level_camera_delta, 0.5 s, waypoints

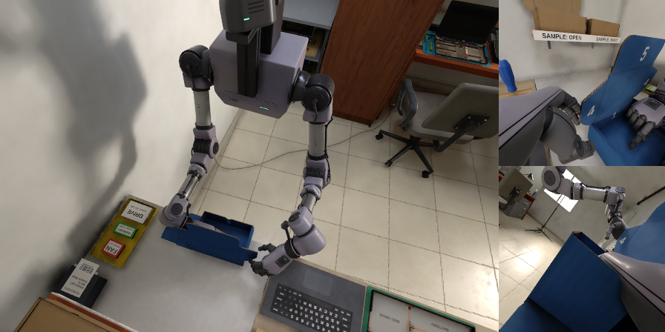R -127 1115 355, 37 91 -16, 86 -40 -30, 0, tips 33 78 94, 26 110 122, 5 40 64, -11 37 59, -27 36 54. L 41 981 254, -51 79 34, 56 0 83, 37, tips 15 -21 124, 23 -73 126, 5 -73 125, -13 -73 121, -34 -73 109. Base. Camera 1921, 1 84 54, 100 -1 0

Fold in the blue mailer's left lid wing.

R506514504505497493500t500496504i500497501m500500500r500500500l500500500 L471500549500500500499t500500500i500501500m500501501r500500500l500500500 B500500500
